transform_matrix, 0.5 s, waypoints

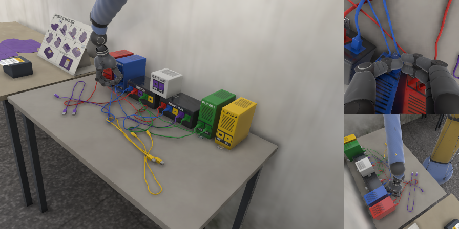R 849 -536 45, 18 -20 -96, 19 97 -16, 0, tips 0 -8 158, 15 7 160, -15 11 161. Base. Camera -517 -733 673, 86 -9 -50, -4 -99 11
matrix: -0.966 0.186 0.178 0.849 0.151 0.969 -0.195 -0.536 -0.209 -0.162 -0.965 0.045; gripper: 0.000; thumb: 0.000 -0.008 0.158; index: 0.015 0.007 0.160; middle: -0.015 0.011 0.161
base: 0.000 0.000 0.000

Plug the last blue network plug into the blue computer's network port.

matrix: -0.964 0.196 0.179 0.854 0.160 0.967 -0.196 -0.539 -0.212 -0.161 -0.964 0.045; thumb: 0.000 -0.011 0.157; index: 0.015 0.009 0.159; middle: -0.015 0.009 0.158
